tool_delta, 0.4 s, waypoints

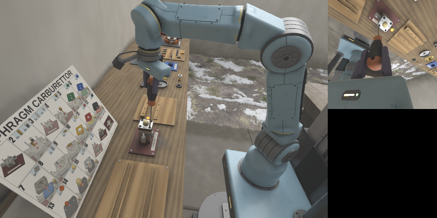R -26 306 529, 0 100 0, -67 0 74, 31. Camera 579, 5 60 80, 100 -8 0

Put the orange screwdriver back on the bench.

R501500492500500494491
